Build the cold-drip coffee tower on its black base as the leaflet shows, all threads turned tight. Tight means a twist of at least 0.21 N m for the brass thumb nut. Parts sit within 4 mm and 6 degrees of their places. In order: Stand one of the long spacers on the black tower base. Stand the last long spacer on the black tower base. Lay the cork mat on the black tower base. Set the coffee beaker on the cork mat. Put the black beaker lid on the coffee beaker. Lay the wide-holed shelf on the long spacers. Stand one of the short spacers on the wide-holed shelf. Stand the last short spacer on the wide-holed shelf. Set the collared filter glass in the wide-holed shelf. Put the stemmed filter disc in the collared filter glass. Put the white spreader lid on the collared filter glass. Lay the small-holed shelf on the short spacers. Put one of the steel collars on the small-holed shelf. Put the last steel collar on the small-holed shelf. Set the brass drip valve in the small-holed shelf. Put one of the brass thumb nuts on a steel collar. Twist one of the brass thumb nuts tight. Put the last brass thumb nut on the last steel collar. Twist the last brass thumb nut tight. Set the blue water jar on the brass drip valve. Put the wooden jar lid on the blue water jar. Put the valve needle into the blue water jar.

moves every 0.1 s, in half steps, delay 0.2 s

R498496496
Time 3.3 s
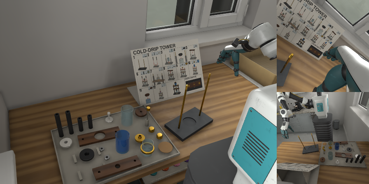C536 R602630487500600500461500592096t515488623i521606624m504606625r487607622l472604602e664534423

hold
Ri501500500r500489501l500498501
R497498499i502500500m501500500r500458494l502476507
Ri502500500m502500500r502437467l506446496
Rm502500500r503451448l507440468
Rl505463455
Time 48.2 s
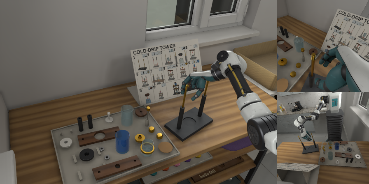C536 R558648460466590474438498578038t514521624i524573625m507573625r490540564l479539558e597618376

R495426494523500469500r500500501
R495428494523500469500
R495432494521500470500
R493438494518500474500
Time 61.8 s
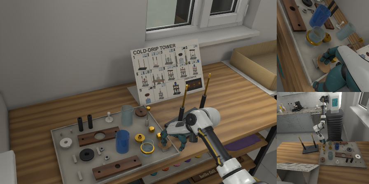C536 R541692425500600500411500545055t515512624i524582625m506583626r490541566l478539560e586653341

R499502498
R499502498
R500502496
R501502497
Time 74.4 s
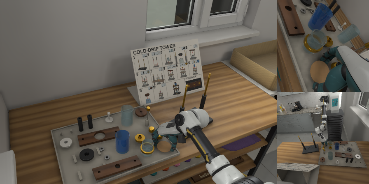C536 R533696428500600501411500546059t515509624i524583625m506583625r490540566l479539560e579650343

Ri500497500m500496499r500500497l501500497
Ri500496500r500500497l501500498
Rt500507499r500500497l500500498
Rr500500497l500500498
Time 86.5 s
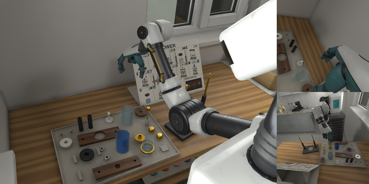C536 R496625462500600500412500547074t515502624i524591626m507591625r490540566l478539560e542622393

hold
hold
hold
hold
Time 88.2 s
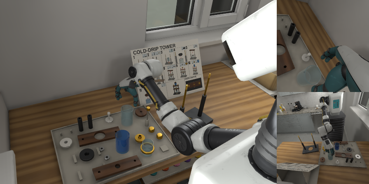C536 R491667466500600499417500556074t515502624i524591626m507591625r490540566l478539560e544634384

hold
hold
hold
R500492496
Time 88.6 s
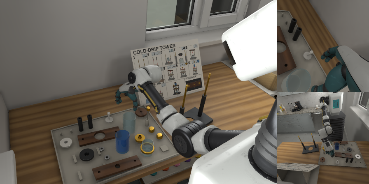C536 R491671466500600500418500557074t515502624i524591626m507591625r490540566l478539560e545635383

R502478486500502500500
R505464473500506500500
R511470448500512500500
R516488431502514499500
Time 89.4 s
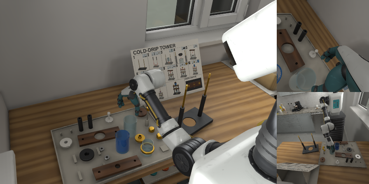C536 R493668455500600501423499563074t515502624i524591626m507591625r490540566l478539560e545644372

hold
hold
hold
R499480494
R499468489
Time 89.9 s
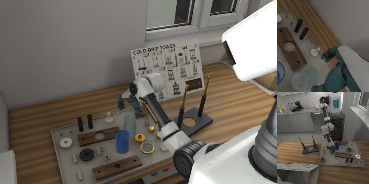C536 R494671453500600500424500565074t515502624i524591626m507591625r490540566l478539560e546645370

R503472474
R508492461
R508514465
R503522483
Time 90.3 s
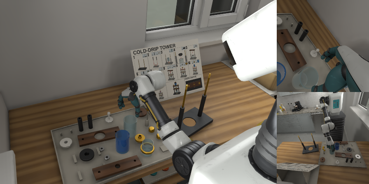C536 R494667452500600500424499565074t515502624i524591626m507591625r490540566l478539560e545645369

R500518496
hold
hold
hold
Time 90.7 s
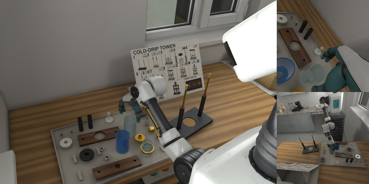C536 R495671447500600500424500565074t515502624i524591626m507591625r490540566l478539560e546648365

hold
R498502496
R498506496
R499510498
R501510497
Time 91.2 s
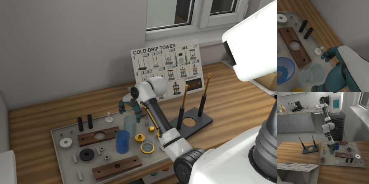C536 R495671447500600500424500565074t515502624i524591626m507591625r490540566l478539560e546648365

R501510497
R501510497
R499508498
R499508498
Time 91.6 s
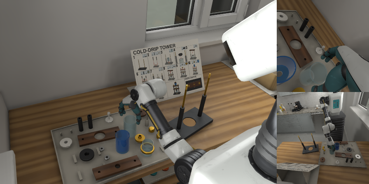C536 R495674447500600500424500565074t515502624i524591626m507591625r490540566l478539560e546649365

R498508496
R498508496
R499508498
R499508498
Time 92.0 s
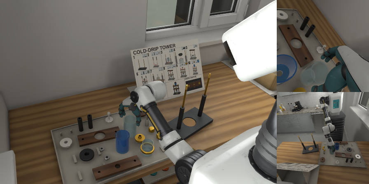C536 R495676447500600500424500565074t515502624i524591626m507591625r490540566l478539560e547649364

R501508497
R501508497
R501506497
hold
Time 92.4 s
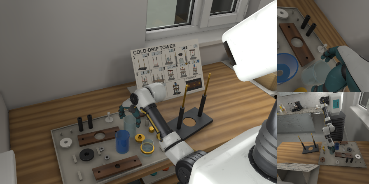C536 R495678447500600500424500565074t515502624i524591626m507591625r490540566l478539560e547649364

hold
Rt500505500i500497500m500496500
Rt500513500i500489500m500488500
Rt500513500i500489500m500488500
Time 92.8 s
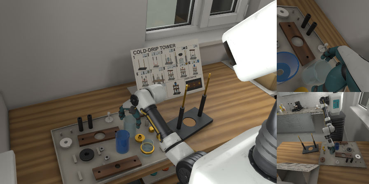C536 R495680447500600500424500565074t515502624i524591626m507591625r490540566l478539560e547650364

Rt500505500i500490500m500495500
Rt500498500i500499500m500501500
Rt500504500i499499500m500497500l501500499
Rt501511499i499497499m500494499r500500498l501500497
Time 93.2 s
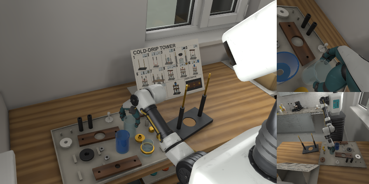C536 R495680447500600500424500565056t515511624i524581626m507582626r490540566l478539560e547650364

Rt501516498i499494499m500492498r500500497
Rr500500497l501500497
Rt501515498i500492499m500491498r500500497l501500497
Rr500500497
Rr500500497l500500498
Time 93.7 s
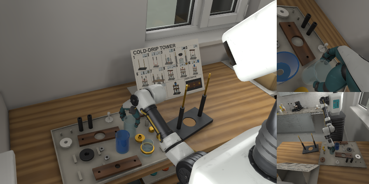C536 R495680447500600500424500565053t515513624i524581625m507581625r490540563l479539557e547650364

Ri499493500r500500497l500500498
hold
R499488498r500501498l500501498
R499468498
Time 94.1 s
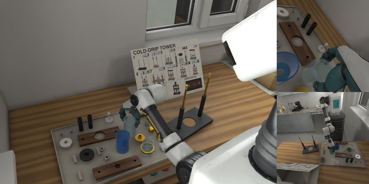C536 R495680447500600500424500565053t515512624i524580625m507581625r490539559l479539554e547650364

R499442498
R498412496t500515499r500501499l500501499
R498390496
R498376496
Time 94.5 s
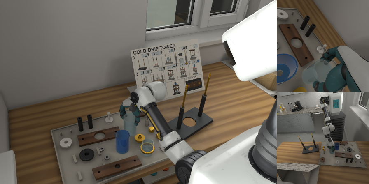C536 R495675448500600500424500565053t515512624i524581626m507581625r490540558l479540552e547649364

R499374498r499501499l500501500
R499372498499502498500
R502374499499506498500
R511374499500508500500t501516498r500502499
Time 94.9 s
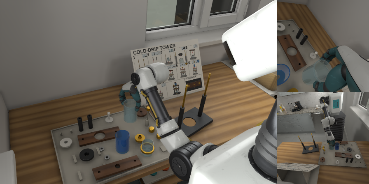C536 R495653447500600501424499565053t515512624i524580626m507581625r490541557l478541551e541643370

R529380504500506500500
R553392513500506500500
R576412519500506500500
R597436522500508500500
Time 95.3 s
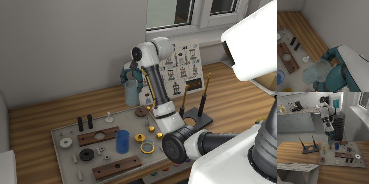C536 R497630448500600500426500568053t515512624i524580626m507581625r490543556l478542551e536633378

R609458528500508500500
R596474525500506500500
R556486515
R519492502
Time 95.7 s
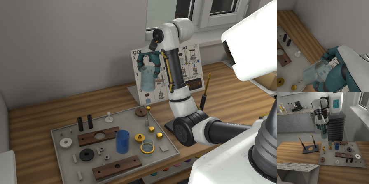C536 R515617453500600501430499571053t515512624i524580626m507581625r490543556l478542551e548630390

hold
hold
hold
R517494516500502500500
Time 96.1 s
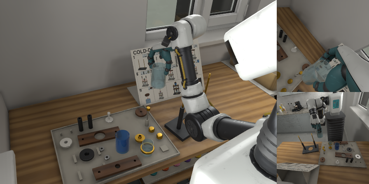C536 R522615455500600500431500572053t515512624i524580626m507581625r490543556l478542551e555630394

R531490538
R549486561500504500500
R560484571500504500500
R577482568500506500500
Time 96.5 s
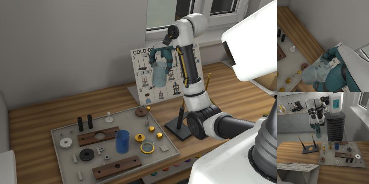C536 R525615459500600500431500573053t515512624i524580626m507581625r490543556l478542551e559628397

R589478557501506502500
R601478527503506501500
R609478501502506499500
R604480477500506500500
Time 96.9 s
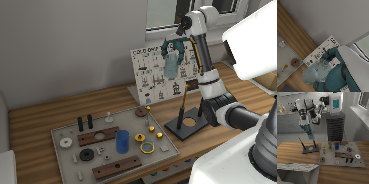C536 R537613471500600499433501575053t515512624i524580626m507581625r490543556l478542551e572622404

R595482466500506500500
R577486466
R558488472500502500500
R532490483
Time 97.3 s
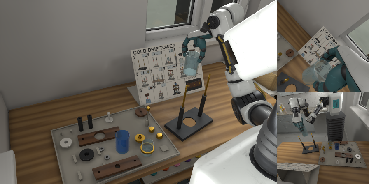C536 R559609471500600500437500577053t515512624i524580626m507581625r490543556l478542551e597620404

hold
hold
R497496499
hold
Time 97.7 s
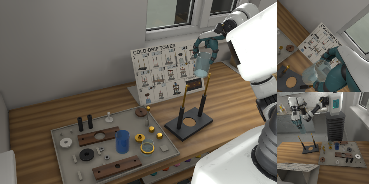C536 R567608467500600500437500578053t515512624i524580626m507581625r490543556l478542551e612617401

R501508497
R501532497
R498564496
R498592496498500501500
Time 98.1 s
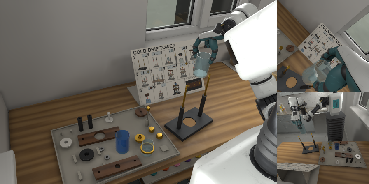C536 R567609467500600500437500578053t515512624i524580626m507581625r490543556l478542551e612617401

R498610496
R499614498m499492499
R496616497
R496618497
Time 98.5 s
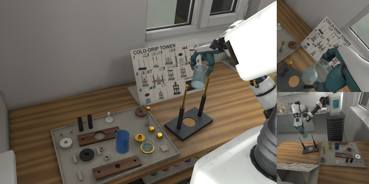C536 R567626467500600499437500578053t515512624i524580626m507581625r490543556l478542551e619622394

R496618497500502500500
R498618496
R499612498500500500500
R499602498
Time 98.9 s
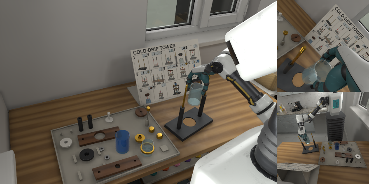C536 R567649467499600499438500578053t515512624i524580626m506581625r490543556l478542551e621631386

R499582498500500500500
R498560496
R498534496
R498514496
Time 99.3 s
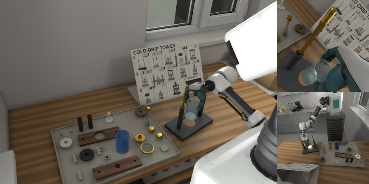C536 R567670467499600498438501578053t515512624i524580626m506581625r490543556l478542551e617640380

hold
R499496498
hold
hold
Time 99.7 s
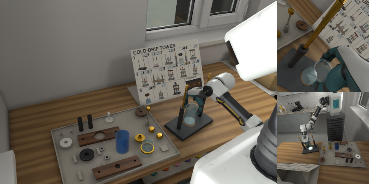C536 R567676467499600498438501578053t515512624i524580626m506581625r490543556l478542551e615642378

R499500498
R499504498502500499500
R501506497
R500506496
hold
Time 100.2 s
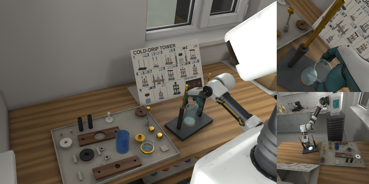C536 R567676468499600499438501578053t515512624i524580626m506581625r490543556l478542551e615642378

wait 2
Rt501512499i499494499m501494499
Rt500504500i500498500m500498500
R499496498t500499500i500501500m500501500
R499492498t500497500i500503500m500503500
R499480498t500495500i500505500m500505500
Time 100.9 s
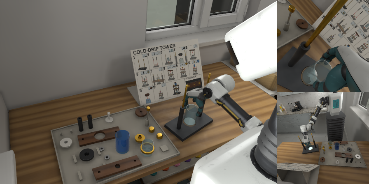C536 R567677467500600499438500578054t515512625i524581625m506581625r490543556l478542551e615642377

R497462499t500490500i500510500m500510500r500498504l501498503
R497436499t500493500i500508500m500508500l500499503
R499414498m500504500r500498507l500498505
R501396497r500500504l500499503
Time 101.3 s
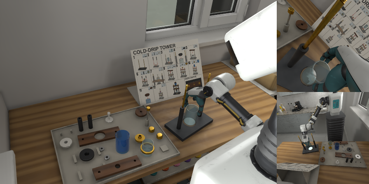C536 R567674467500600499438500578066t515506625i524587626m506587626r490543557l478541552e616641378

R498388496r500500504
R498384496r500500502l501500502
R499384498r500500502
R499384498r500500502
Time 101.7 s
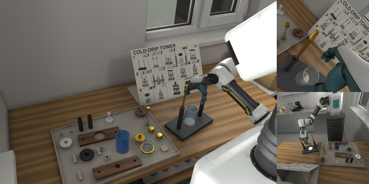C536 R567656467500600499438500578074t515502625i524592626m506591626r490541563l478539556e620634383

R497392499l500500502
R499410498r500499501
R498428496502500499500
R498458496
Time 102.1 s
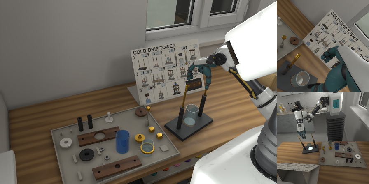C536 R567635467500600499438500578074t515502625i524592626m506591626r490541566l479539559e621626391

R498480496
hold
R499496498
hold
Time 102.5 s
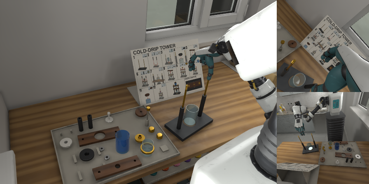C536 R567626467500600500438500578074t515502625i524592626m506591626r490540566l478539560e619622394

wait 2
R496496497
hold
R497496499
hold
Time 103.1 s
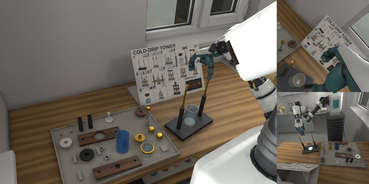C536 R567626467500600500438500578074t515502625i524592626m506591626r490540566l478539560e619623394

hold
hold
B499500503
B497501512
B495502526
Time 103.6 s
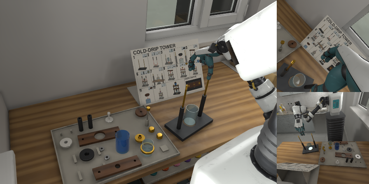C536 R567626467500600500438500578074t515502625i524592626m506591626r490540566l478539560e618623394

B492502539
B490503550
B488503561
B486503569
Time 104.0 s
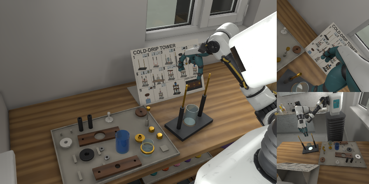C536 R553626466500600500431500573074t515502625i524592626m506591626r490540566l478539560e613623397

B484504573
B484504576
B485504575
B485504572
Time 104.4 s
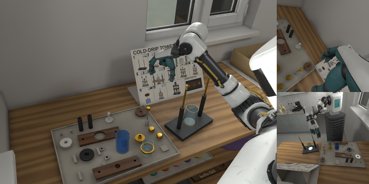C536 R526626460500600500419500559074t515502625i524592626m506591626r490540566l478539560e595623403

R499498498 B486503566
B488503558
B490503548
B492502537
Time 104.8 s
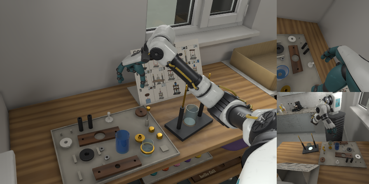C536 R493625444500600500408500539074t515502625i524592626m506591626r490540566l478539560e576623405

B496501523
B499500510
hold
hold
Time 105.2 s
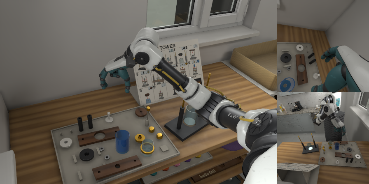C536 R481625435500600500404500530074t515502625i524592626m506591626r490540566l478539560e565623404

hold
hold
hold
hold
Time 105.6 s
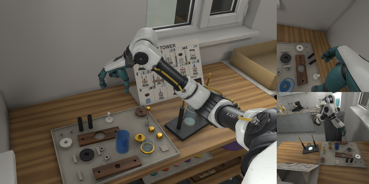C536 R481626435500600500404500530074t515502625i524592626m506591626r490540566l478539560e565623404

hold
R490516489500504500500
R477536480500506500500t500505500i500498500m500498499r500500499l500500499
R463562469500510500500t501500500i500501500m500500499r499500500l501500500
R454576464500512500500t500505500i500497500m500497500r500500499l501500499
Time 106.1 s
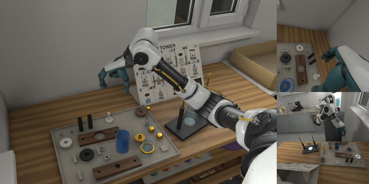C536 R480626435500600500405500530074t515502625i524592626m506591626r490540566l478539560e564624404

R450588460500514500500t500499500i500499500m500500501r500500501l500500501
R447590459502514499500
R447592459502514499500m500501500
R449590458502514499500
